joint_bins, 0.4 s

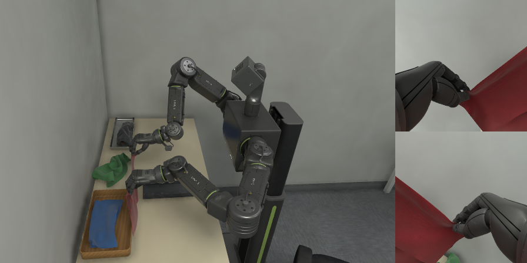R joints 130 6 -131 117 42 -70 131, 543 12 305, 52 2 -86, 86 0 52, 0, tips 12 32 104, 19 41 105, 4 41 105, -11 38 102, -23 40 92. L joints 92 69 -94 131 23 -61 82, 544 226 305, 51 -5 -86, -86 0 -51, 0, tips 13 -33 104, 19 -42 105, 3 -40 105, -11 -38 102, -23 -40 92. Torso joints 734. Base. Camera 470 1068 1069, -16 -84 -52, -99 14 7

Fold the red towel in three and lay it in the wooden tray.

91 145 154 81 124 140 71 0 128 128 128 128 128 128 128 128 128 128 128 128 128 128 128 132 102 127 78 148 148 110 0 128 128 128 128 128 128 128 128 128 128 128 128 128 128 128 128 128 128 128
